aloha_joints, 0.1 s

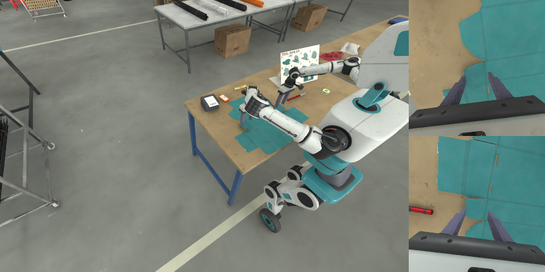R joints 97 33 -114 83 -79 70 47, 528 -188 837, 0 5 -100, 1 100 5, 66. L joints 103 25 -123 79 -69 63 45, 535 152 837, 0 -6 -100, -2 -100 6, 66. Torso joints 335. Base. Camera -32 857 1721, 53 -33 -78, -53 -85 -1
[1.798, 0.433, -2.154, 1.386, -1.207, 1.105, 0.783, 0.52, 1.701, 0.579, -1.983, 1.441, -1.371, 1.215, 0.813, 0.51, 0.335, 0.000, 0.000, 0.000]

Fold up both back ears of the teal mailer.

[1.777, 0.450, -2.191, 1.379, -1.204, 1.060, 0.750, 0.52, 1.670, 0.606, -1.994, 1.436, -1.389, 1.184, 0.786, 0.51, 0.337, 0.000, 0.000, 0.000]
